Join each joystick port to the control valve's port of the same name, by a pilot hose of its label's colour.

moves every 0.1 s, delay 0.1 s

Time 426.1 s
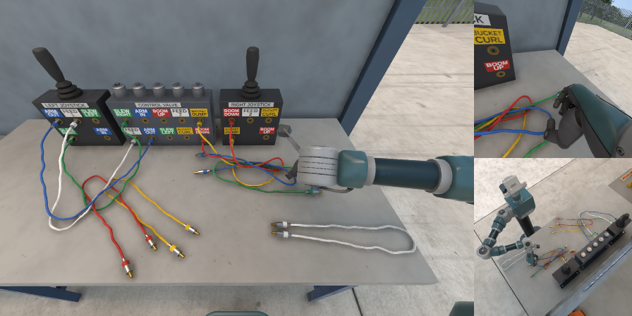C547 R544611342477593528579502561012t517528607i517566608m506543574r490540566l478539559e610550280 E500547

R504523518496505497500
R502525512
R500525506
R499520502
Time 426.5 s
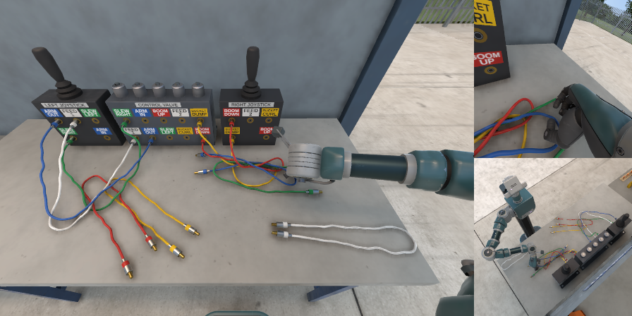C547 R546621348481595524583502556012t517528607i517566608m506543574r490540566l478539559e606553285 E500547

R498516501
R498511500
R499507499
R499503499
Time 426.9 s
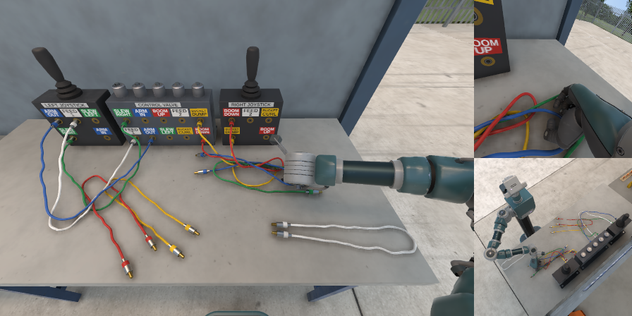C547 R546628349481595525582502557012t517528607i517566608m506543574r490540566l478539559e604556287 E500547

hold
hold
hold
Rt501505500i501495500
hold
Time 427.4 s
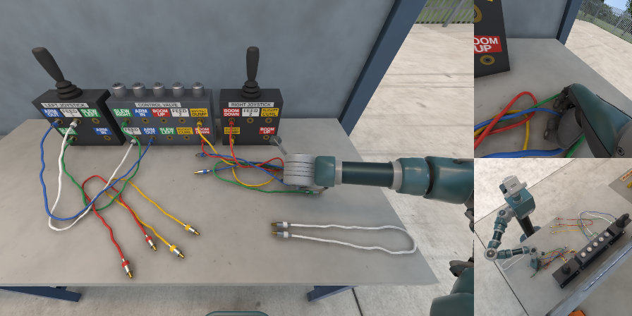C547 R546628349481595525583502556012t517528607i517566608m506543574r490540566l478539559e604557287 E500547

Ri501495500
Ri500495500
Rt500501500i500495500
Rt500501500i500495500
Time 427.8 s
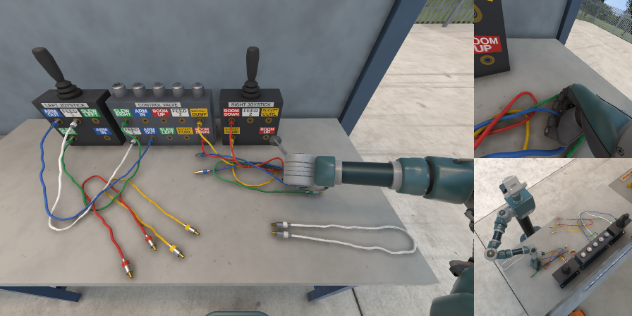C547 R546628349481595525583502556004t518533607i518560608m506543574r490540566l478539559e604557287 E500547

Rt500503500i501495500
Rt500504500i501495500
Ri501495500
Rt500503500i501495499
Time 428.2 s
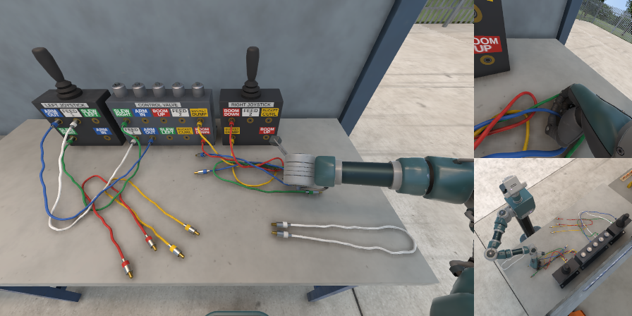C547 R546628349481595525583502556000t518536607i519554608m506543574r490540566l478539559e604557287 E500547

Rt500503499i501495498
Rt500501499i500497498
Rt500505497i500493496m500500499r500500499
Rt501511493i502489492m500500497r500500497l501500498
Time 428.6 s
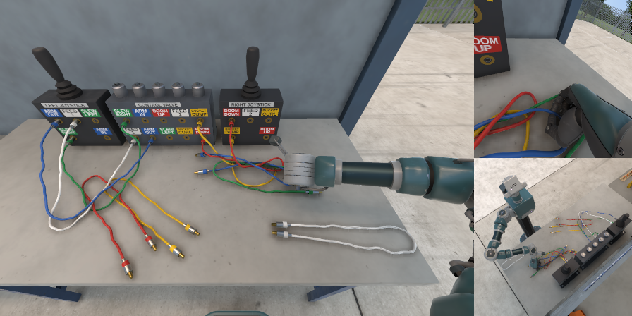C547 R546628349481595525583502556000t518536607i519553609m506543574r490540566l478539559e604557287 E500547

Rt501515491i503485490
Rm500500497r500500497l501501497
Rm500500497r500500497
Rm500500497l500500498
Rm500500497r499500497l500500498
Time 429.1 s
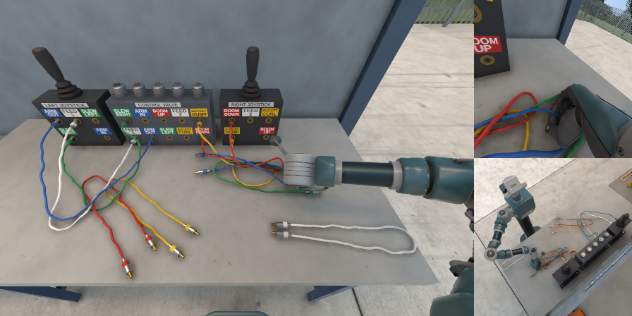C547 R546628349481595525583502556000t519537606i519552608m506544570r491540562l479540556e604557287 E500547

Rm500500497l500500498
Rm500500497r500500497l500501498
Rm500500497r500501497l500501498
Rm500500497l500501498
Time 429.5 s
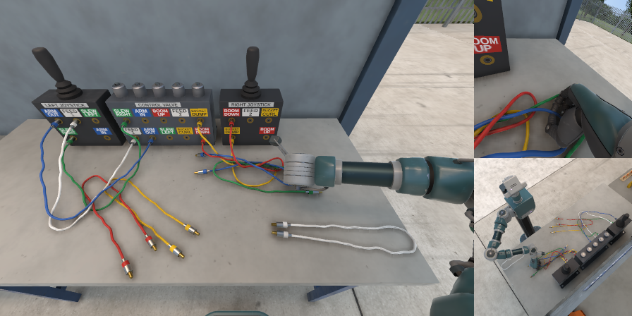C547 R546628349481595525583502556000t519537606i519552608m506544566r490540559l479541553e604557287 E500547

Rm500501498l500501498
Rr500501499
R499498499m500501499
R500497499r500501499
R502494499r500501499
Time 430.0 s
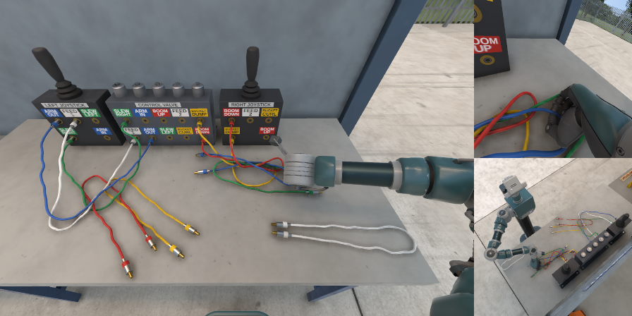C547 R546628349481595525583502556000t519537606i519552608m506545563r490542557l478542551e604557287 E500547

R503491498
R506488498e505492494
R510486498r499501500
R515486497500501500500
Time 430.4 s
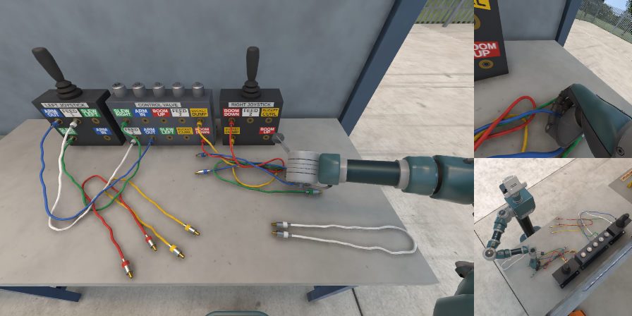C547 R547625348481595525583502556000t519537606i519552608m506545563r490542556l478542551e605555286 E500547

R520487496500503500500
R523488496501504500500
R524488495501504501500
R525489495501505501500
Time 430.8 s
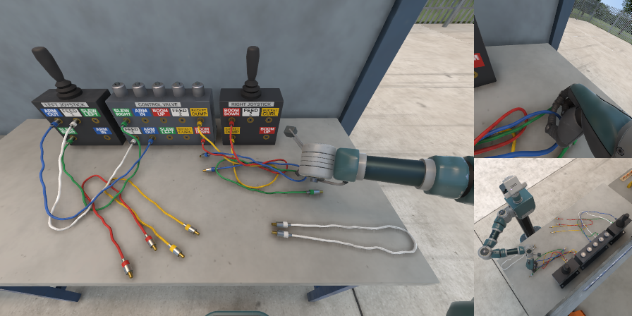C547 R554620348482595525584502554000t519537606i519552608m506545563r490543556l478542551e610552279 E500547

R526490495501506500500
R524491495501506500500
R521492496501505500500
R516494497501504500500
